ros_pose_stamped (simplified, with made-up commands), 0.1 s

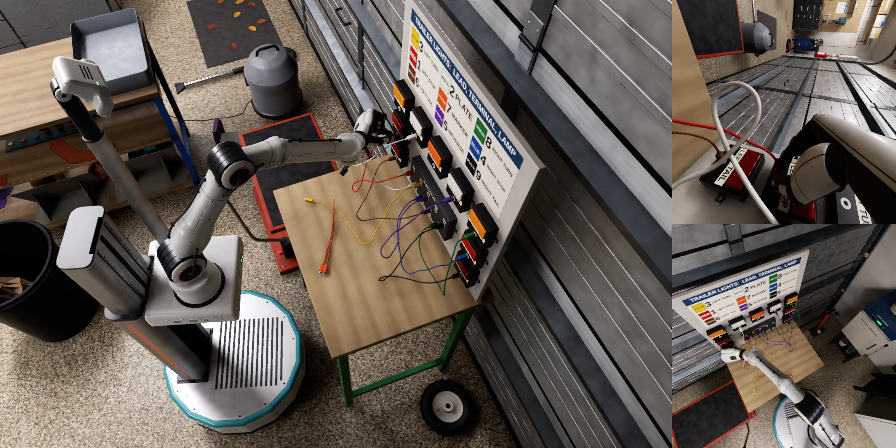R 734 501 226, 82 25 -52, -30 95 -1, 0, tips 22 52 176, 26 80 179, 9 64 88, -15 61 79, -31 60 72. Base. Camera 557 -707 1564, -2 53 -85, 100 -5 -5
pose: {position: {x: 0.7342, y: 0.5011, z: 0.2262}, orientation: {x: -0.134, y: 0.862, z: 0.071, w: 0.484}}
gripper: {position: 0.0000}
thumb: {thumb_x: 0.0223, thumb_y: 0.0524, thumb_z: 0.1762}
index: {index_x: 0.0263, index_y: 0.0797, index_z: 0.1786}
middle: {middle_x: 0.0090, middle_y: 0.0640, middle_z: 0.0884}
ring: {ring_x: -0.0147, ring_y: 0.0610, ring_z: 0.0791}
little: {little_x: -0.0313, little_y: 0.0597, little_z: 0.0720}
base: {forward: 0.0000, left: 0.0000, turn_left: 0.000}

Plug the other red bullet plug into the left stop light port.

pose: {position: {x: 0.7410, y: 0.5027, z: 0.2248}, orientation: {x: -0.134, y: 0.862, z: 0.071, w: 0.485}}
thumb: {thumb_x: 0.0240, thumb_y: 0.0759, thumb_z: 0.1676}
index: {index_x: 0.0277, index_y: 0.0538, index_z: 0.1676}
middle: {middle_x: 0.0090, middle_y: 0.0640, middle_z: 0.0883}
ring: {ring_x: -0.0150, ring_y: 0.0615, ring_z: 0.0787}
little: {little_x: -0.0306, little_y: 0.0597, little_z: 0.0721}
base: {forward: 0.0002, left: 0.0001, turn_left: 0.000}
